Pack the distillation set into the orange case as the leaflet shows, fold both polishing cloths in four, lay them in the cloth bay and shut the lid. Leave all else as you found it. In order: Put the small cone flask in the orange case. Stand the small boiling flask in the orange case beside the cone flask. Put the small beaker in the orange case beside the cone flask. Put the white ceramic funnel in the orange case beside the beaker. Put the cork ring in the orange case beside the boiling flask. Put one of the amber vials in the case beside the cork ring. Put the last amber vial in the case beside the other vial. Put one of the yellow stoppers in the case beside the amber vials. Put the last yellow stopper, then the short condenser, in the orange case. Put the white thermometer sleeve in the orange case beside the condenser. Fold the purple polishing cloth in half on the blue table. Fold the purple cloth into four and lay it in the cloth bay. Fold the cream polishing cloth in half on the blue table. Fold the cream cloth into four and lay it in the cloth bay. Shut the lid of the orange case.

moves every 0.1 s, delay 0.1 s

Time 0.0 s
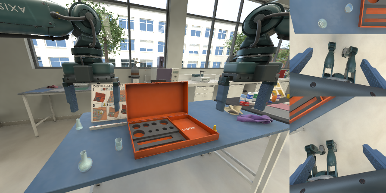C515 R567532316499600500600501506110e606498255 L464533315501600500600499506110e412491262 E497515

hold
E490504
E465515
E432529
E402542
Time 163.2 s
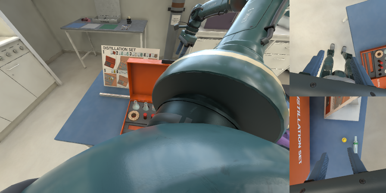C550 R550584400476597497487500599044e573506331 L417540254493600505557499582060e395499181 E445550

R501538508500513500500
R500536506501508499500
R499535505
R498533504
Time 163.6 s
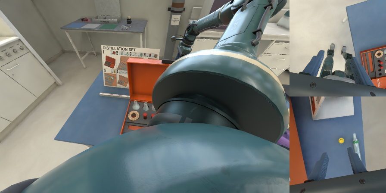C550 R551600403476597501503500600044e572513336 L417540254493600505557499582060e395499181 E445550

R498533504
R498533503
R498533503
R498527502
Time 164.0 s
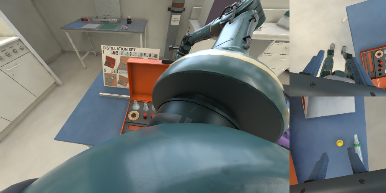C550 R550614405476597501503500600044e571522339 L417540254493600505557499582060e395499181 E445550

R499518502
R499508501
hold
R500500500
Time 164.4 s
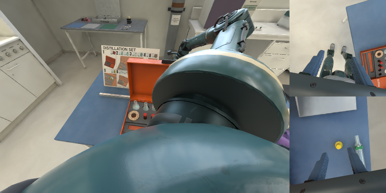C550 R549621406476597501503500600044e570529341 L417540254493600505557499582060e395499181 E445550

hold
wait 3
Re496497503
Re493493503
Re492493504
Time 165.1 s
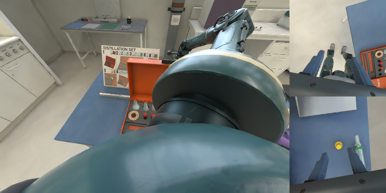C550 R549621406476597501503500600044e569528342 L417540254493600505557499582060e395499181 E445550

Re492494504
R500499500e490492505
Re490493505
Re489493505
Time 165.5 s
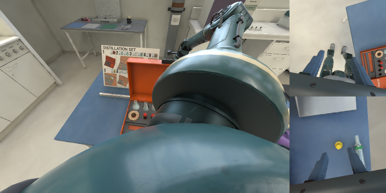C550 R549621406476597501503500600044e566525343 L417539254493600505557499582060e395499181 E445550

R500500500e489494505
Re486493506
Re486494506
hold
